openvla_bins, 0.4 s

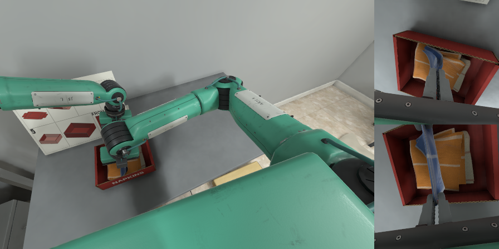R -249 145 565, -31 52 80, 90 -12 42, 7. L -293 51 637, -17 78 61, 90 -12 42, 3. Base. Head -19 53. Camera 1519, 0 -60 -80

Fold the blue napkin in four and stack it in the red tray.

91 125 98 134 141 118 11 90 124 98 136 141 118 8 128 128 128 128 128
